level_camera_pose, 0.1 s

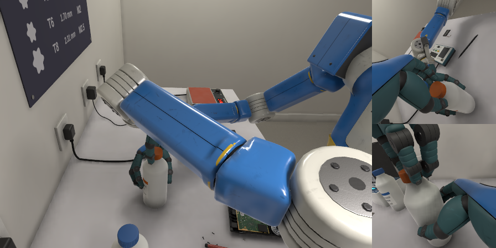R -49 465 459, 23 52 -82, -96 0 -27, 56, tips 15 9 124, 21 79 125, 4 80 125. L -45 365 457, 0 100 -1, -25 -1 -97, 44, tips 15 -17 124, 21 -76 125, 4 -76 125. Camera 1286, 4 53 85, 100 -8 0
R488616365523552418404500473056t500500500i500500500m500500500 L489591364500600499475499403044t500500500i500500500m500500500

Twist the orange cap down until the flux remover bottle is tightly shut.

R488616365523552418404500473041t502536492i499478496m500488498 L489592365500600499518499402044
